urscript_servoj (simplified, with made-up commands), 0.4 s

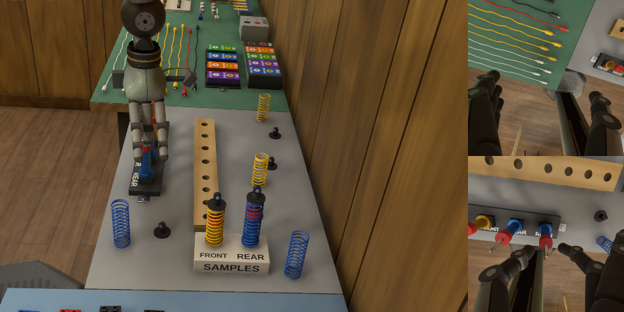R joints 119 36 -126 130 -63 6 -91, 403 -180 949, -1 -2 -100, -2 -100 2, 35, tips 0 -27 145, 23 100 132, 0 26 147, -23 102 129. L joints 140 49 -130 123 -74 26 -114, 445 276 1079, 0 0 -100, 0 -100 0, 126, tips 0 76 145, 23 -74 147, 0 -74 147, -23 -74 147. Torso joints 751. Base. Camera 312 -1001 1451, 27 79 -55, 96 -27 8
right: servoj([2.0692, 0.6284, -2.2062, 2.2676, -1.0917, 0.1097, -1.5888])
right: rq_move(185)
right: set_thumb([0.000, -0.027, 0.145])
right: set_index([0.023, 0.100, 0.132])
right: set_middle([0.000, 0.026, 0.147])
right: set_ring([-0.023, 0.102, 0.129])
left: servoj([2.4396, 0.8551, -2.2731, 2.1384, -1.2886, 0.4500, -1.9891])
left: rq_move(0)
left: set_thumb([0.000, 0.076, 0.145])
left: set_index([0.023, -0.074, 0.147])
left: set_middle([0.000, -0.074, 0.147])
left: set_ring([-0.023, -0.074, 0.147])
set_torso([0.751])
set_base([0.000, 0.000, 0.0000])

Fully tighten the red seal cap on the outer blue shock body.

right: servoj([2.0204, 0.6140, -2.2259, 2.2522, -1.0713, 0.0578, -1.6467])
right: set_index([0.023, 0.103, 0.129])
left: servoj([2.4402, 0.8558, -2.2729, 2.1394, -1.2888, 0.4500, -1.9887])
set_base([0.000, 0.000, 0.0001])
